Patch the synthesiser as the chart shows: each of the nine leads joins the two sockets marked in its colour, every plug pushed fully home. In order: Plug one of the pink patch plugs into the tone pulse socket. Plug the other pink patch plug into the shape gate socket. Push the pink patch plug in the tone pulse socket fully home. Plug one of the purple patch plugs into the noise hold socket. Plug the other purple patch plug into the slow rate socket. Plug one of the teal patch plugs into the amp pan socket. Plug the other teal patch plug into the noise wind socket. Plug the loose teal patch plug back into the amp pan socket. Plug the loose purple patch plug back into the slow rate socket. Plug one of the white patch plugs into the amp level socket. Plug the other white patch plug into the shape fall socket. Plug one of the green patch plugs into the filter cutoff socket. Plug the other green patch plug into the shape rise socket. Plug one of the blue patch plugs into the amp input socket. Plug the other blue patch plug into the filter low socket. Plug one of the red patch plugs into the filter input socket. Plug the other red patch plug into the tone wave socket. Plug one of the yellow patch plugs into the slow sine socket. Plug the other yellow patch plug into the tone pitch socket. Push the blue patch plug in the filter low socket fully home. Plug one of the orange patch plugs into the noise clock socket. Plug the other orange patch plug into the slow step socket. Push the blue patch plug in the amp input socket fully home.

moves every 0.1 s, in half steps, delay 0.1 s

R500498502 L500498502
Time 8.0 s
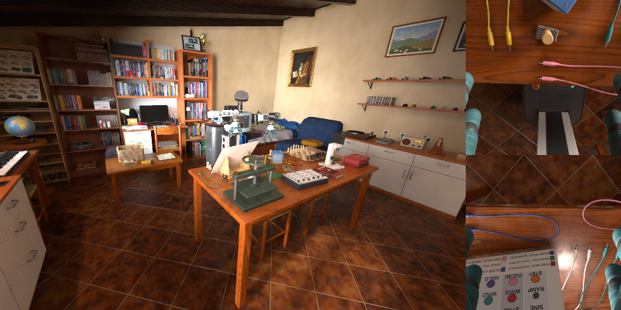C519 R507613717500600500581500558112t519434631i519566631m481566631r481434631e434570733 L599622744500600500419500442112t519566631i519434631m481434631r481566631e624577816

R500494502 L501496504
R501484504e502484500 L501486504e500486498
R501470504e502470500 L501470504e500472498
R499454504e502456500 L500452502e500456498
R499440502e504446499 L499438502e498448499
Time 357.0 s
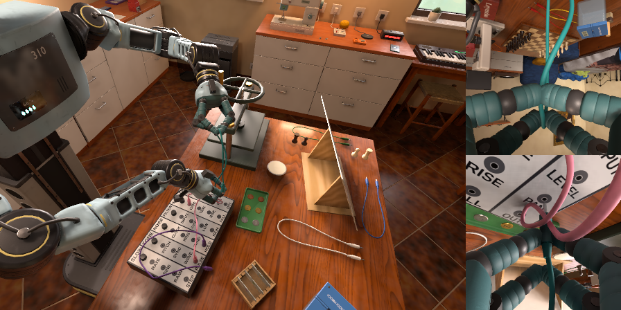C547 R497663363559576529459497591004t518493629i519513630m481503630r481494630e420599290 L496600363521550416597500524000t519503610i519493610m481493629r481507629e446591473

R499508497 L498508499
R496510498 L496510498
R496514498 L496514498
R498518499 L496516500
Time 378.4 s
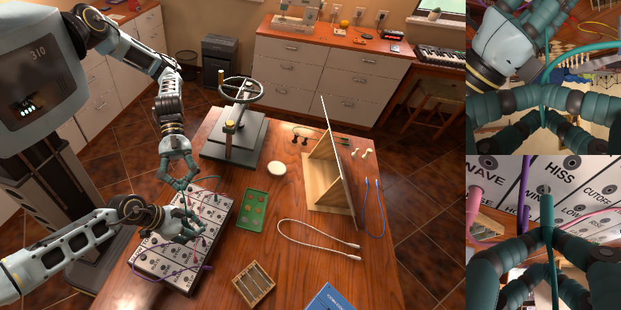C547 R482661328564575516477499597000t519497631i519507632m481505633r481495632e399595264 L474625338521550416597500524000t519503610i519493610m481493629r481507629e444609458

Rt500474501i500526501m500526500
hold
Rt500489500
Rt500493500
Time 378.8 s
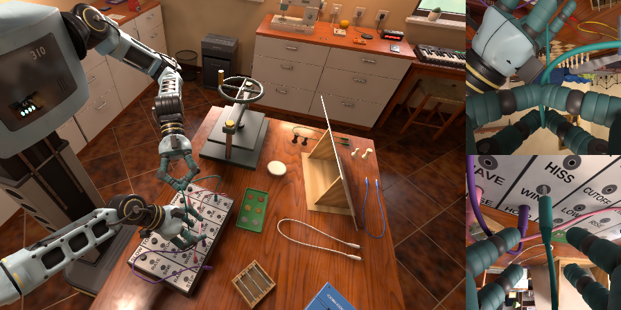C547 R482661328564575516477499597041t519471631i519529631m481529631r481471632e399595264 L474625338521550416597500524000t519503610i519493610m481493629r481507629e444609458

hold
Rt500496500
R498498499
R496496498 L497496501
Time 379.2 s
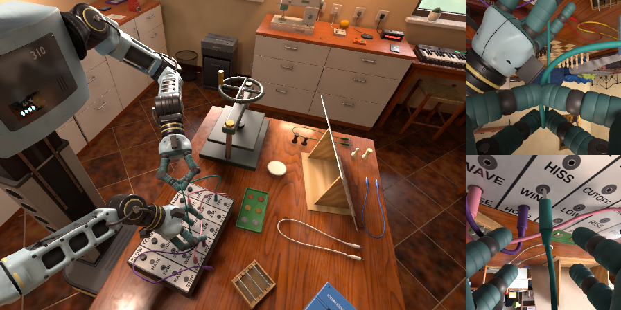C547 R482661328564575516477499597049t519466631i519532631m481532631r481468631e399595264 L474625338521550416597500524000t519503610i519493610m481493629r481507629e444609458

R490486497t499499500 L499492502
R480472495 L502480505
R471456495t499500500 L505470509
R466448492t500501500 L508464511
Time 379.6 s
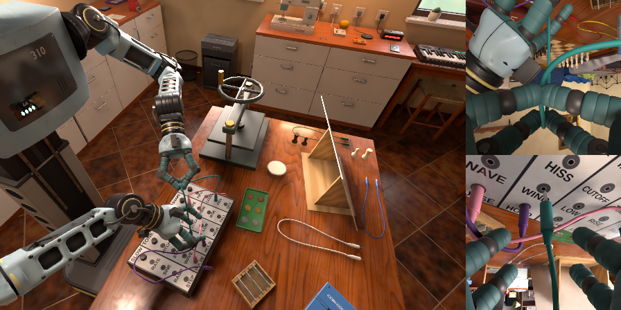C547 R481659327564575516477499597050t518466631i519532631m481532631r481468631e398595263 L474624339521550416597500524000t519503610i519493610m481493629r481507629e444609458

R473448500 L518462518
R494460513t501502500 L536464527
R517474529 L554470540
R538484541499498502500 L570474548
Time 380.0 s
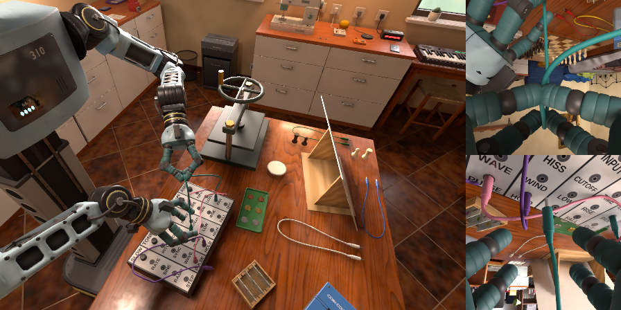C547 R477651327564575516477499597049t518466631i519532631m481532631r481468631e396591260 L477617341521550416597500524000t519503610i519493610m481493629r481507629e446605460

R549492546 L580476555
R553494551 L584476557
R553494551497500501500 L584476557
R553494551 L582476556
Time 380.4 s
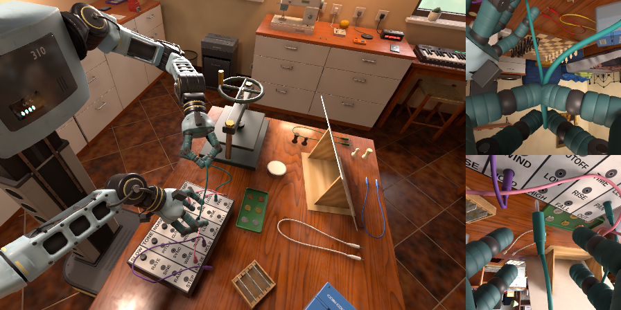C547 R485649334563576516476499597048t519467631i519532631m481532631r481468631e404592266 L490614350521550416597500524000t519503610i519493610m481493629r481507629e447599465

R550494547 L576478553
R541494538 L563482544
R531496528500500500500 L547486532
R514496516 L525492517
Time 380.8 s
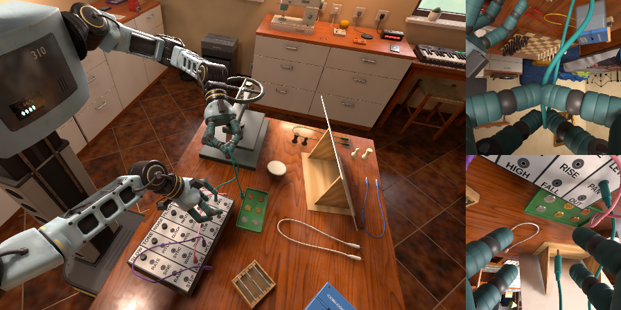C547 R494649342563576515476500597048t519467631i519532631m481532631r481468631e413593274 L503610359521550416597500524000t519503610i519493610m481493629r481507629e448596467

hold
hold
hold
hold
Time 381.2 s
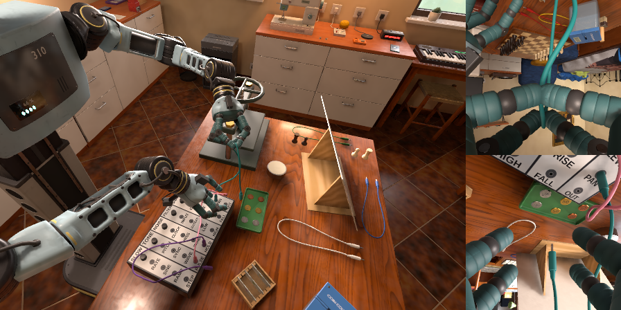C547 R496648344563576515476500597048t519467631i519532631m481532631r481468631e415593276 L507609361521550416597500524000t519503610i519493610m481493629r481507629e449595467

hold
hold
hold
hold
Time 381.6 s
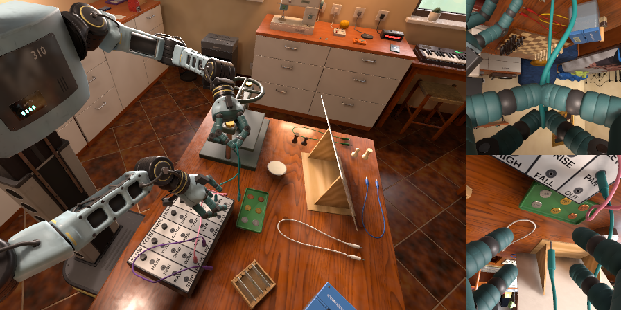C547 R496649344563576515476500597048t519467631i519532631m481532631r481468631e414593276 L507609361521550416597500524000t519503610i519493610m481493629r481507629e449595467

hold
hold
hold
hold
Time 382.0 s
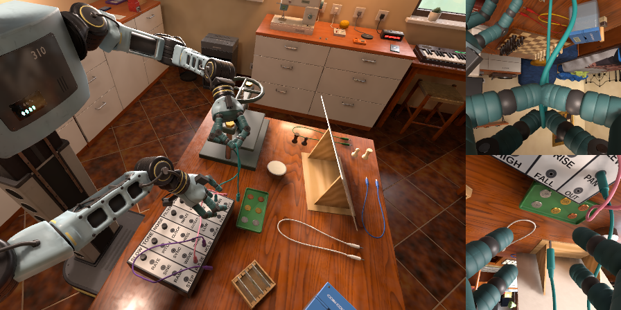C547 R496649344563576515476500597048t519467631i519532631m481532631r481468631e414593276 L507609361521550416597500524000t519503610i519493610m481493629r481507629e449595467

hold
hold
hold
hold
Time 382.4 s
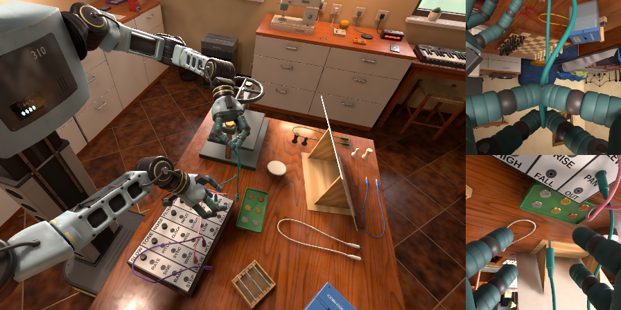C547 R496649344563576515476500597048t519467631i519532631m481532631r481468631e414593276 L507609361521550416597500524000t519503610i519493610m481493629r481507629e449595467

hold
hold
hold
R520496510500498500500t500510500i500495500m500495500r500506500
R541492520498498499500
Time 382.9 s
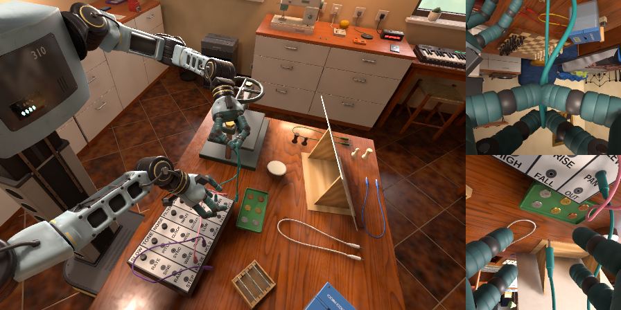C547 R496649344563576515476500597048t519468631i519532631m481532631r481468631e414593276 L507609361521550416597500524000t519503610i519493610m481493629r481507629e449595467

R558492526t500505500i500495500m500495500 L497498501
R561494526t500503500i500494500m500495500r500506500
R559494520t500502500i500494500m500495500
R555496516t500504499i500495499m500495499r500506499
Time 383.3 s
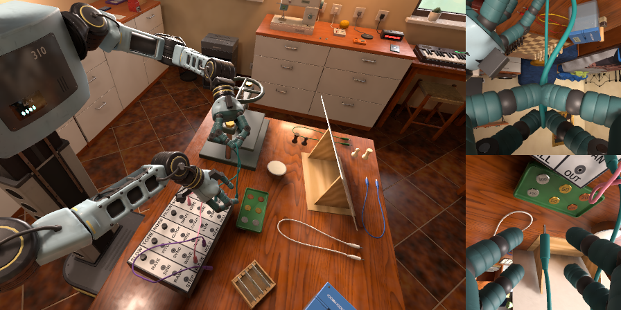C547 R506648348563577515475501597033t519476631i519525631m481526631r481475632e419593283 L507609361521550416597500524000t519503610i519493610m481493629r481507629e449595467

R546496511t500512496i500484495m500483495r500517494e525488539
R536496509t499500500i500499500m500498500r500501500
R522496506t500497501m500502501
R508498502
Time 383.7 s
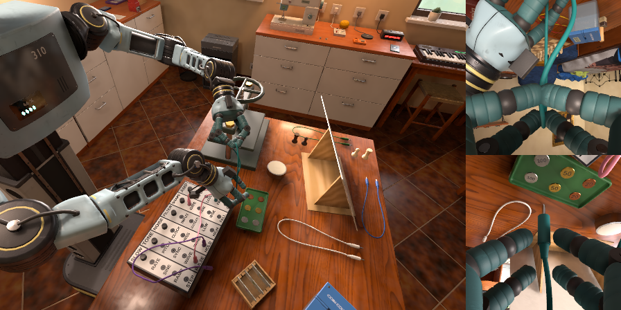C547 R514648350563577515475501597019t518482630i519517630m481517630r481484630e424591290 L507609361521550416597500524000t519503610i519493610m481493629r481507629e449595467

Rr500496501
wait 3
R495500497
R492500498
hold
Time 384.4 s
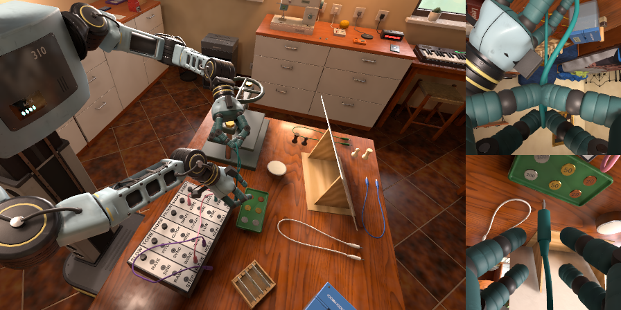C547 R514647351563576515475501597027t519478631i519522631m481522631r481478631e425591291 L507609361521550416597500524000t519503610i519493610m481493629r481507629e449595467

hold
R496500498
hold
hold
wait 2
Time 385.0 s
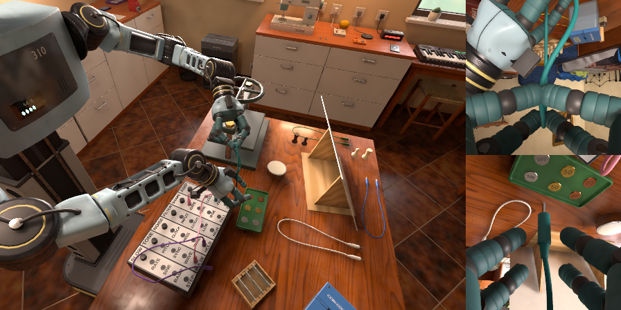C547 R514648350563576515475501597027t519478631i519522631m481522631r481478631e424591290 L507609361521550416597500524000t519503610i519493610m481493629r481507629e449595467

R496498498
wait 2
Rt500505500i500495500m500495500r500505500
R496496498
Ri500495500m500495500r500505500
Rt500505500i500495500m500495500r500505500
Ri500495500m500495500r500505500
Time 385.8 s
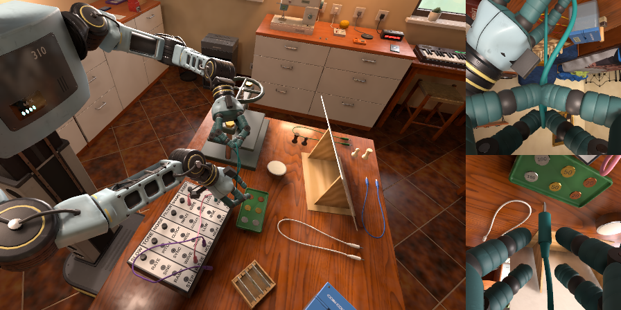C547 R513648350563576515475501597018t519483631i519517631m481517631r481483631e424591290 L507609361521550416597500524000t519503610i519493610m481493629r481507629e449595467

Rt500505500i500495500m500495500r500505500
Rt500505500i500495500m500495500r500505500
Rt500505500i500495500m500495500r500505500
Rt500499500i500499500m500495500r500505500
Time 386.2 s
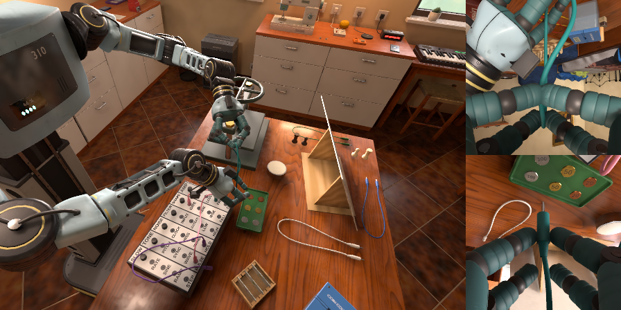C547 R513647350563576515475501597008t519488631i519513631m481512631r481488631e424591290 L507609361521550416597500524000t519503610i519493610m481493629r481507629e449595467

Ri500500499m500495500r500505500
Rm500495500r500505500
Rt500513495i500482492m500486493r500515492
Rt500523489i500467481m500472481r500528481
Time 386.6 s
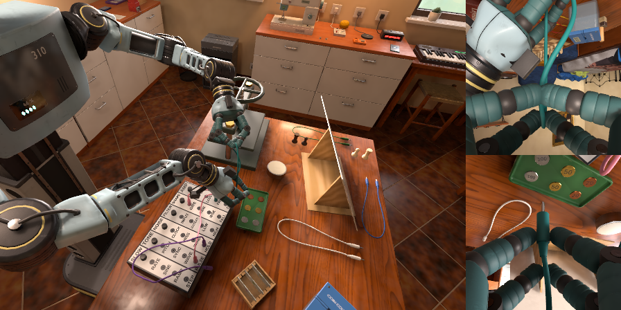C547 R513647350563576515475501597010t519487631i519513631m481507631r481493632e424591290 L507609361521550416597500524000t519503610i519493610m481493629r481507629e449595467

Rt500529482i500459470m500464469r500537469
Rt500527483m500465470r500535470
Rm500466471
hold
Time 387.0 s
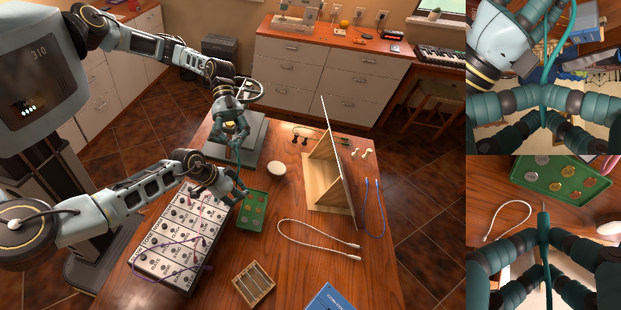C547 R513647350563576515475501597004t519490630i519510631m481504630r481495630e424591290 L507609361521550416597500524000t519503610i519493610m481493629r481507629e449595467

Rr500535471
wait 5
R495498497 L495500497
R479498488 L482502487
R457494470501500498500 L460508473
R429492449 L435512455
R408490433502500496500 L415518442
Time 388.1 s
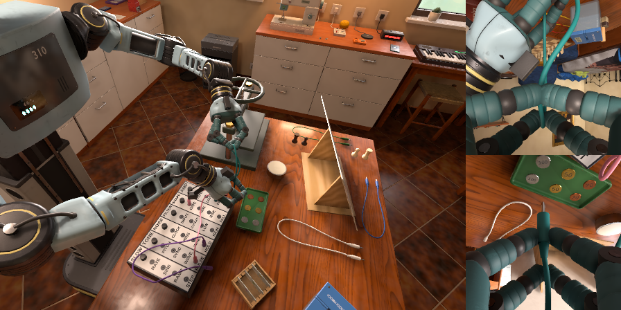C547 R511647349563576515475501597004t519490630i519510631m481505630r481496630e423591287 L505610360521550416597500524000t519503610i519493610m481493629r481507629e448595467

R395490424502502496500 L403520434
R391490422504502497500 L398522432
R396496426 L403522434e500532469
R407506434501500498500 L411524441
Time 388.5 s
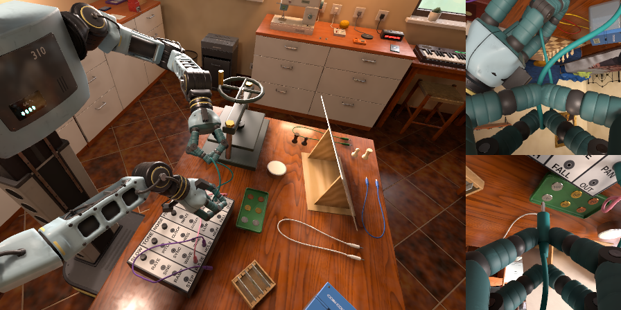C547 R495646337565575516476500597004t519491630i519510631m481505630r481496630e411591271 L490613349521550416597500524000t519503610i519493610m481493629r481507629e448599465

R430530452501500498500 L429528449
R459558471 L450532462
R479574488 L468536475
R491578496e495526511 L480538486
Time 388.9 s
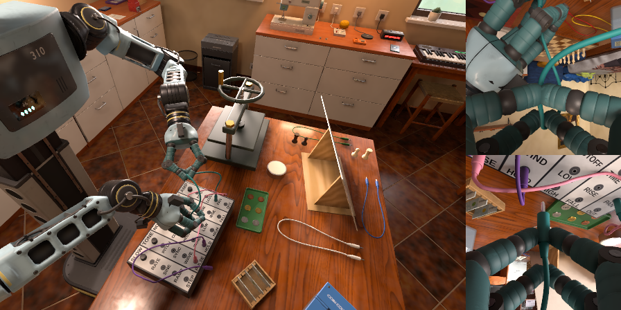C547 R482649328566574516476500597004t519491630i519510631m481505630r481496630e399592262 L477618340521550416597500524000t519503610i519493610m481493629r481507629e447605459

R494564499 L488538492
R496546500 L493532496
R495528502 L496524498
R496514500
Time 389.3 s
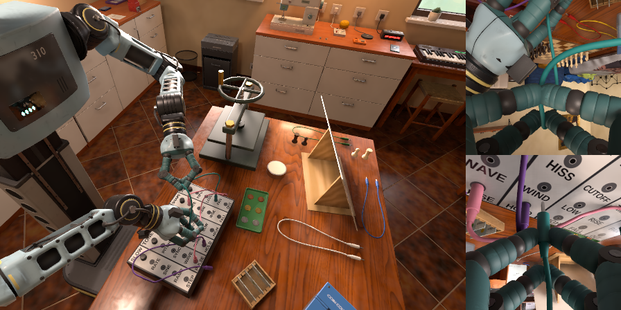C547 R482661327566574516476500597004t519491630i519510631m481505630r481496630e398596263 L475624338521550416597500524000t519503610i519493610m481493629r481507629e445608458

hold
hold
hold
hold
hold
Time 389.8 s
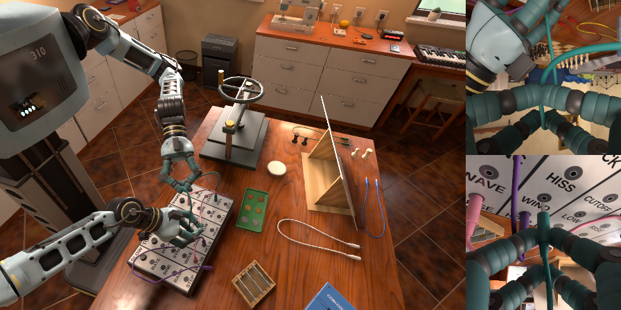C547 R481663327566574516476500597004t519491630i519510631m481505630r481496630e398597264 L475626338521550416597500524000t519503610i519493610m481493629r481507629e444609458

R499498502
L498498504
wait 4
R502502501502502501500 L498500499
R504504502 L498502499
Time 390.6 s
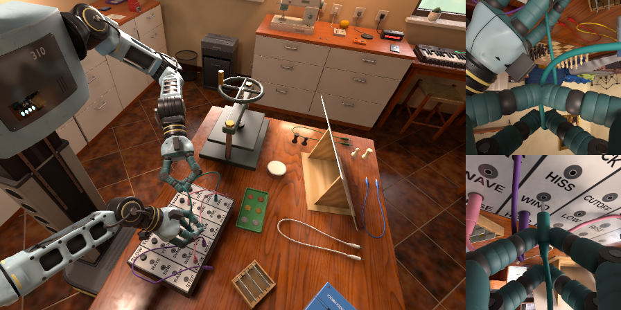C547 R481663327566574516476500597004t519491630i519510631m481505630r481496630e398597264 L475626338521550416597500524000t519503610i519493610m481493629r481507629e444609458

R504506502504502500500 L497506501
R501508503 L497508501
R499510502 L497508501
R497512501 L497510501
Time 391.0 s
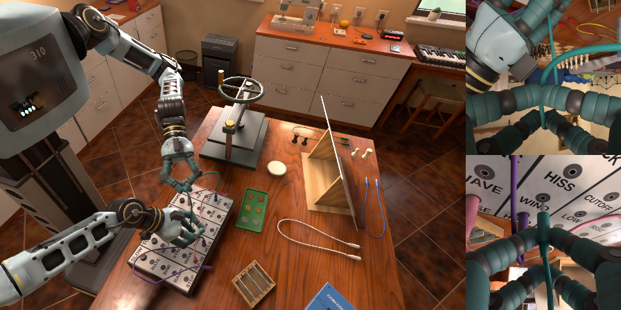C547 R482664328566574517477498597004t519491630i519510631m481505630r481496630e398598265 L475627338521550416597500524000t519503610i519493610m481493629r481507629e444609458

R497514501 L497514501
R498516499 L499516502
R498518499 L499516502
R498522499 L500514500
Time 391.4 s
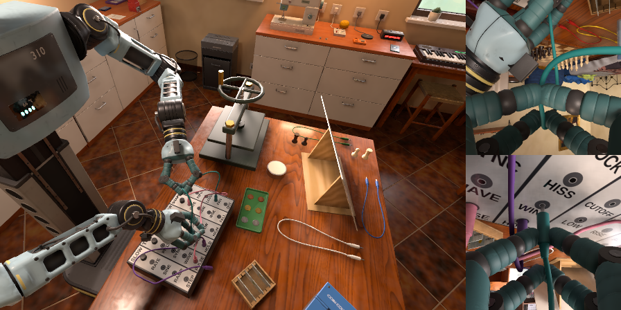C547 R482666328566573517477498597004t519491630i519510631m481505630r481496630e398599265 L475629338521550416597500524000t519503610i519493610m481493629r481507629e443610458

R500522500
R498524499
hold
R499520497
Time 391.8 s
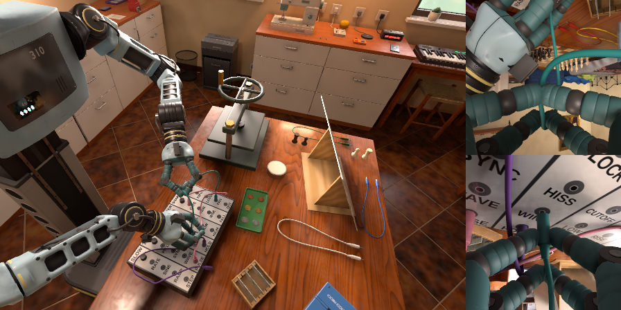C547 R482667328566573517477498597003t518491630i519511631m481505630r481496630e398600266 L475631338521550416597500524000t519503610i519493610m481493629r481507629e443610458

hold
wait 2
L500500500
hold
hold
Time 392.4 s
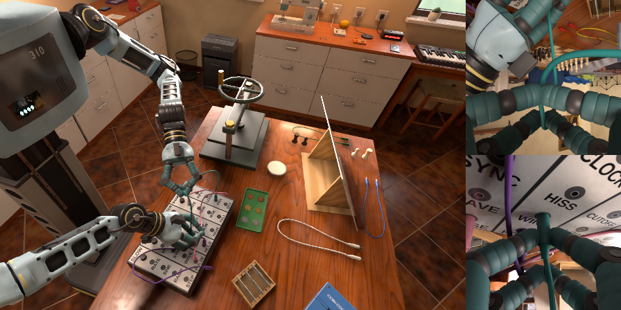C547 R482668328566573517477498597003t518491630i519511631m481505630r481496630e398600266 L475631338521550416597500524000t519503610i519493610m481493629r481507629e443610458

L503500499
hold
hold
L500500500
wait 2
R500508500
R500504500
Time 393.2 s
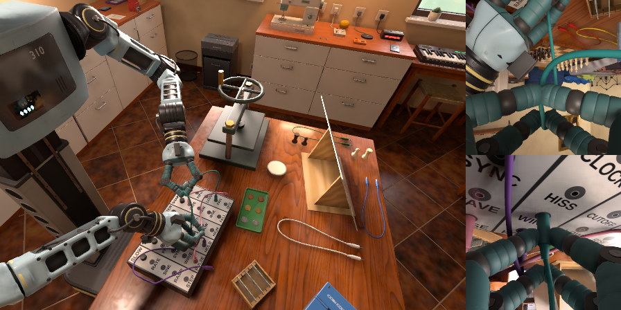C547 R482668328566573517477498597003t518491630i519511631m481505630r481496630e398600266 L475631338521550416597500524000t519503610i519493610m481493629r481507629e443610458

R500498500
R500496500
R500496500
R498496499
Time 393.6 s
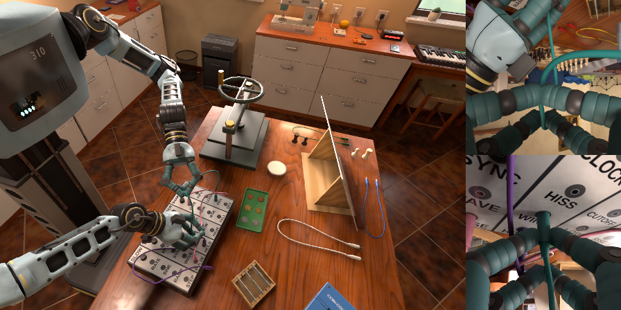C547 R482668328566574517477498597004t519491630i519511631m481505630r481496630e398600266 L476631338521550416597500524000t519503610i519493610m481493629r481507629e443610458

hold
hold
R500498500i500460471m500466473r500534472 L518502500
R500500500t500515491i500472482m500478484r500522483 L540506500e520484492
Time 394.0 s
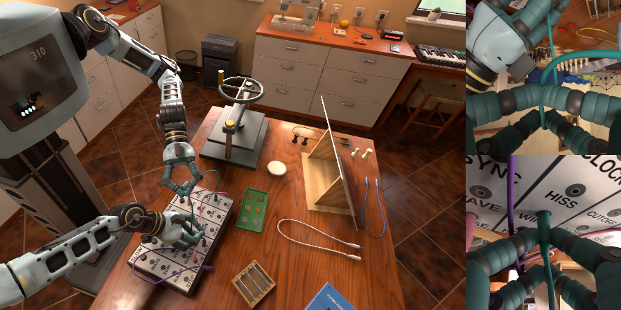C547 R482668328566573517477498597004t519491630i519511631m481505630r481496630e398600266 L476631338521550416597500524000t519503610i519493610m481493629r481507629e443610458

Rt500494499i500498496m500504497r500496497 L558508500e526480488
R500502500t499479501i500519500m500524501r500475501 L563508500e527480486
R500504500t499477501i500523500m500526502r500471502 L563508500
Rt500480501i500522501r500470502 L563508500
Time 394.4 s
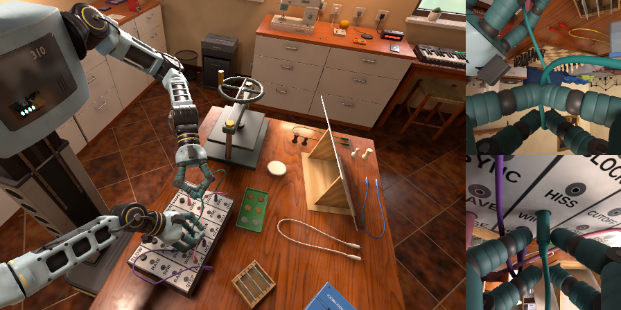C547 R482668328566573517477498597023t519479630i519518630m481516630r481486629e398600266 L485633338521550416597500524000t519503610i519493610m481493629r481507629e446608456

R496498498t500493501i500510501r500475501 L558506500
R496488494i500503500r500475500 L552506499
R494466490r500475500 L535504497
R489446490t500501500i500499500r500476500
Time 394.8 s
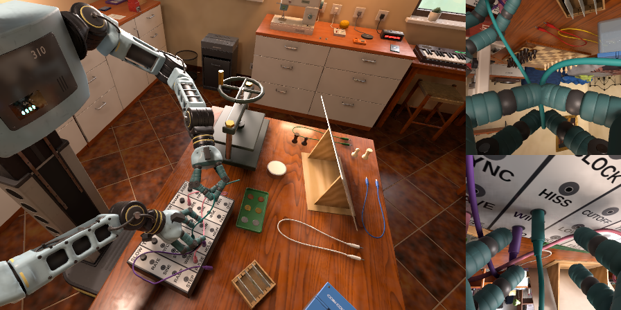C547 R482667329565574517477498597050t519467631i519533631m481531631r481473629e398600266 L495634338521550416597500524000t519503610i519493610m481493629r481507629e450606453

R484422488498502499500r500478500 L504500497
R476410490r500486500
R460410491r500507501 L497498501502500501500
R444412488r500514501 L498498499508500502500
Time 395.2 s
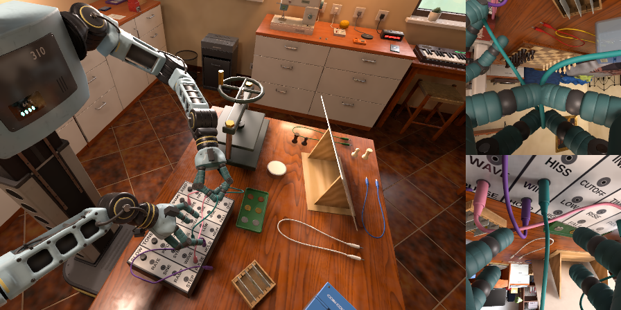C547 R479655326566573516478498598048t519468631i519532631m481532631r481452630e396595262 L496634337521550416597500524000t519503610i519493610m481493629r481507629e450605452

R435414483r500514501 L501500494522500506500
R437410478 L502500487538500510500
R465400476 L504500482554500513500
R495392473e486438475 L505500480562498515500
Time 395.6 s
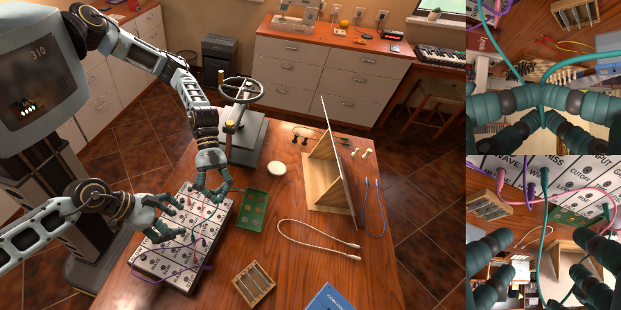C547 R469640324566573516478498598048t519468631i519532631m481532631r481467631e389588255 L497635336518562423597501524000t519503610i519493610m481493629r481507629e453604449

R515384474498498504500 L506500478568498516500
R518380473496494507500 L508500479568500516500
R498378477495486515500 L506498478568500516500
R475378479491480522500 L502498479568500516500
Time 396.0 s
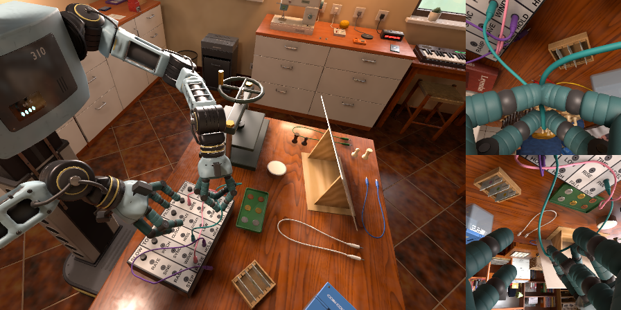C547 R471621319564575516477499597048t519468631i519532631m481532631r481467631e387577251 L498636333511587452597501524000t519503610i519493610m481493629r481507629e461596433

R457378483489474528500 L500496482558500513500
R450384484487472531500 L498496486547500510500
R460398487488472530500 L499498493529500505500
R471420490489478526500
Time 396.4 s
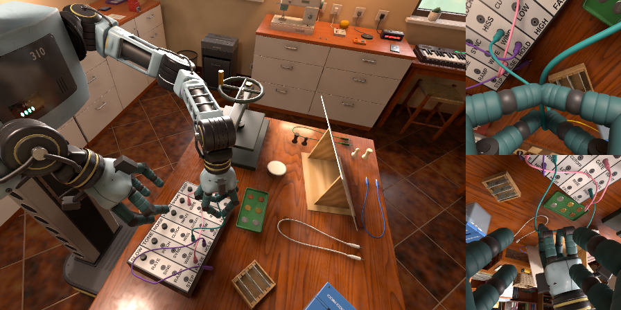C547 R465602315549585519464501593048t519468631i519532631m481532631r481467631e386567250 L498636331504598482597501524000t519503610i519493610m481493629r481507629e463586412

R486448497494484517500
R493474501
hold
hold
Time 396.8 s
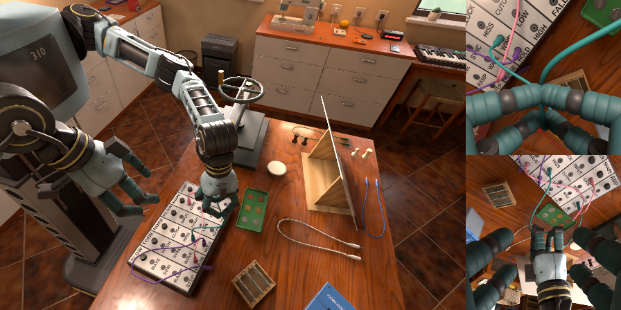C547 R462594314539590520456500590048t519468631i519532631m481532631r481467631e388563250 L499636331503599486597500524000t519503610i519493610m481493629r481507629e463584407

hold
hold
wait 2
R499498506 L496498507
hold
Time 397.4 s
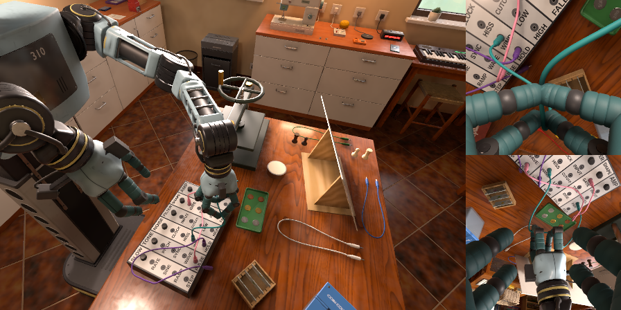C547 R462594314539590520456500590048t519468631i519532631m481532631r481467631e388563250 L499636330504599486597500524000t519503610i519493610m481493629r481507629e463584407

hold
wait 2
Lt500488489i500519482m500503499r500497499
Lt500497504i500511498m500489504r500511504
Lt500519521i500479523m500468508r500532508
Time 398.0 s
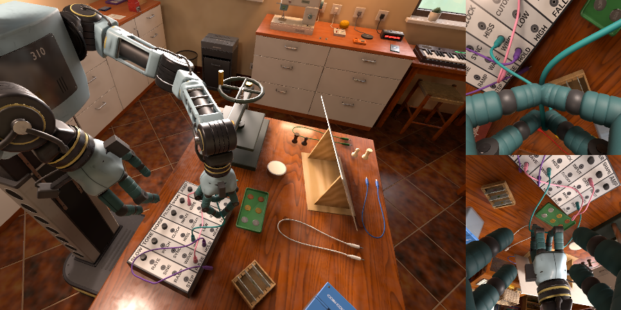C547 R462594314539590520456500590048t519468631i519532631m481532631r481467631e388563251 L498636331504599486597500524000t519503610i519493610m481493629r481507629e463585408

Lt500550523i500447522m500453504r500546504
Lt500556514i500442514m500457500r500547499
Lt500542501m500467495r500533495
Lm500480495r500519495
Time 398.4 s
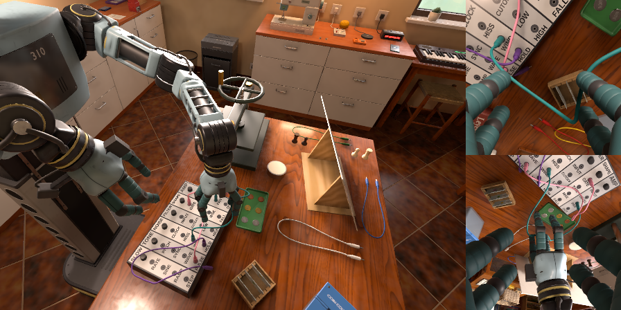C547 R462594314539590520456500590048t519468631i519532631m481532631r481467631e388563251 L498636331504599486597500524076t519546635i519454635m481453636r481547636e463585408

Lt500508498
Lt500503499
hold
L498496504
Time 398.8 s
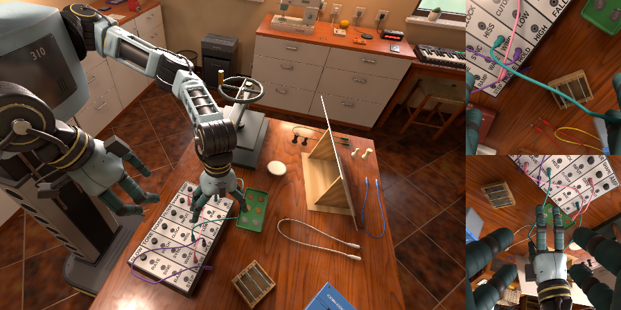C547 R462594314539590520456500590048t519468631i519532631m481532631r481467631e388563251 L498636331504599486597500524112t519566632i519435632m481435631r481566631e463585408

L496476505
L488450507
L463430522498500499500
L436422535
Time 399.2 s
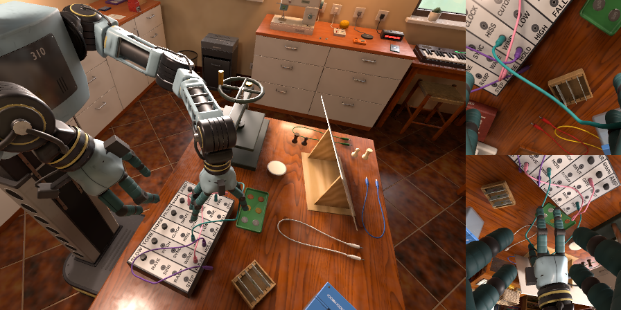C547 R462594314539590520456500590048t519468631i519532631m481532631r481467631e388563251 L498633331504599486597500524112t519566631i519434631m481434631r481566631e463583409

L426402542492500498500
L435376537487500498500
L455372527485500499500
L471388517489500499500
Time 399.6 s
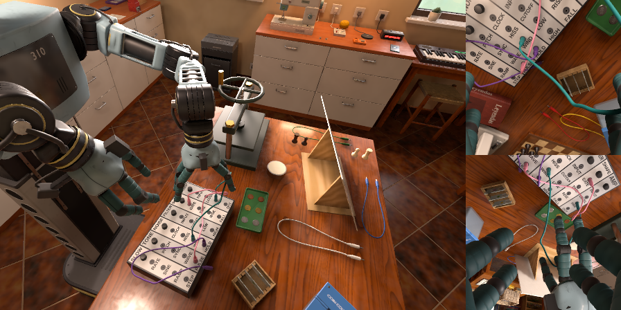C547 R462594314539590520455500590048t519468631i519532631m481532631r481467631e388563251 L488617336506598481597499524112t519566631i519434631m481434631r481566631e466581419

L484424510492502498500
L492448503t498509496
L493470501500502496500t498511496
L495492502t499503499
